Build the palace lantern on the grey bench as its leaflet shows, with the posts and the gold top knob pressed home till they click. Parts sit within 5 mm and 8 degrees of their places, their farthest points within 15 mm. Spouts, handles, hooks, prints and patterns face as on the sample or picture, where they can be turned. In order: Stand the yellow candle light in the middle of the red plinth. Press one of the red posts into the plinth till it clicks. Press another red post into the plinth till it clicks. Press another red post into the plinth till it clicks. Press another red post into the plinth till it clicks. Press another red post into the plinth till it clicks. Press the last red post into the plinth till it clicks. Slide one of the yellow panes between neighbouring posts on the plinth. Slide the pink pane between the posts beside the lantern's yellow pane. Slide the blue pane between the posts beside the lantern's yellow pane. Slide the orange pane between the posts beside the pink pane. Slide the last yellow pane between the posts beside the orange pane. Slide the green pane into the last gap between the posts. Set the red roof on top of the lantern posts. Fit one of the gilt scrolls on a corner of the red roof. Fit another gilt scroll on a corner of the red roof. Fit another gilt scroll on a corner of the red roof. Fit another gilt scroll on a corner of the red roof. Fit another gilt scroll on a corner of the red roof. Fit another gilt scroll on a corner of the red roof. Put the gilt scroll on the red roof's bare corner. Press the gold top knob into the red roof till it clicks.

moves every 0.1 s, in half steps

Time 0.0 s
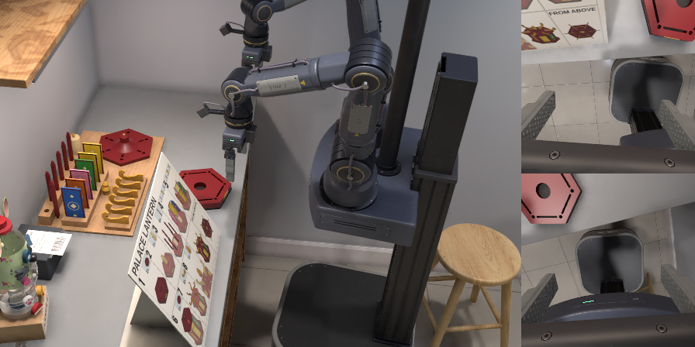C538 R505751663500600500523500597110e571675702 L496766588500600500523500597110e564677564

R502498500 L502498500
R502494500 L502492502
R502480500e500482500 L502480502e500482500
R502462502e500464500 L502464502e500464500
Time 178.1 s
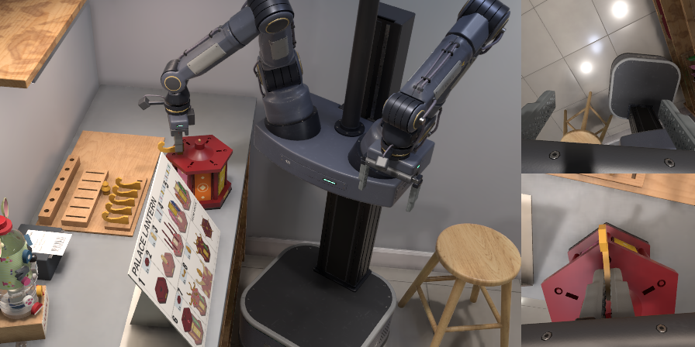C538 R455785630500600500480500598005e513674623 L582751545500600500418500557110e630662599

R500504504
R502506502
R502508500
R500510498
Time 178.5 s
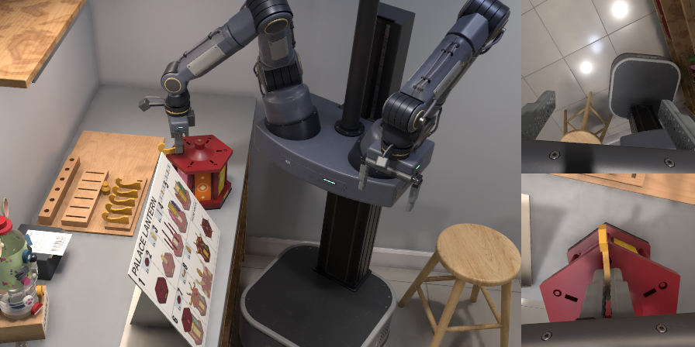C538 R455787630500600500480500598005e512675622 L582751545500600500418500557110e630662599

R500506500
R500502500
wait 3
R502500502500500500517
hold
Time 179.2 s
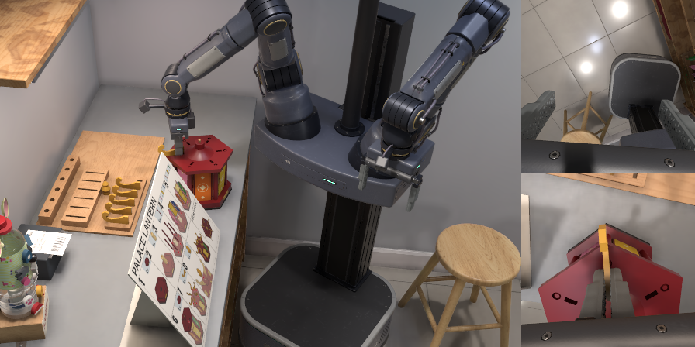C538 R455788629500600501480499598005e511675622 L582751545500600500418500557110e630662599

hold
R500498502
R500498502
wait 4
R500498502
hold
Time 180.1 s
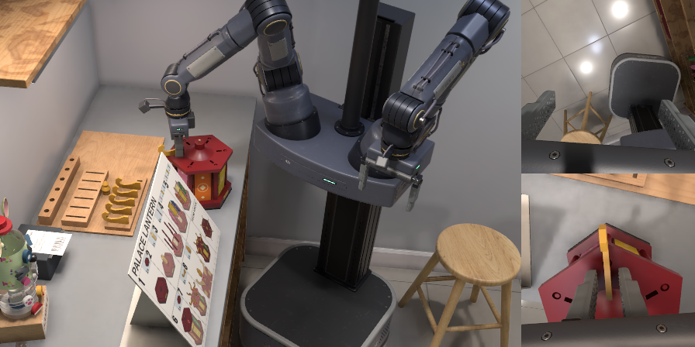C538 R455788629500600500480500598022e511675622 L582751545500600500418500557110e630662599

R500490502
R502480502
R500464502
R498446502e531488512
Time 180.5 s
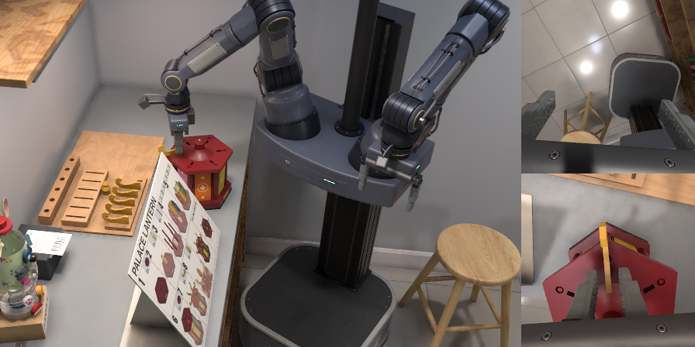C538 R455783629500600500480500598022e514674624 L582751545500600500418500557110e630662599

R480446501500506500500e516494505
R454458499500512500500e484506495
R428478500500518500500e453518483
R414498499500522500500e433530476
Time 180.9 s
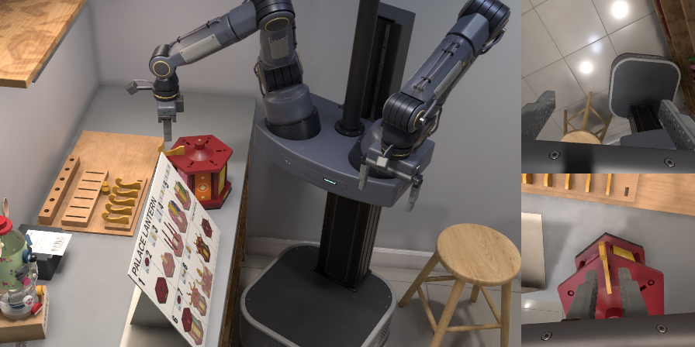C538 R448774629500600500486500599022e512674623 L582751545500600500418500557110e630662599

R416514499500520500500e427538477
R430526502498516500500e433538480
R444542500498514500500
R456560501500512502500
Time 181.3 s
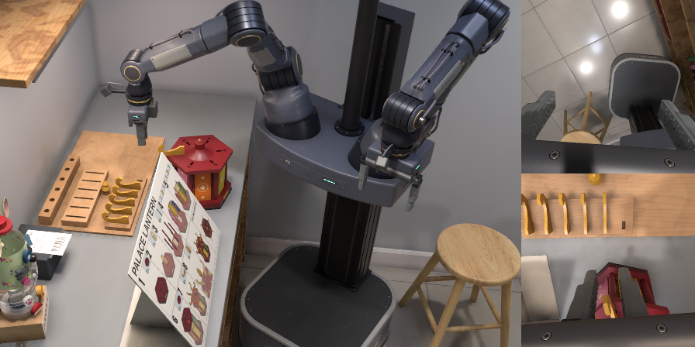C538 R429780629501600500502500600022e496683618 L582751545500600500418500557110e630662599

R468576500500508502500
R476590500500506502500
R484590501e455554481
R492580501498502500500e463550484
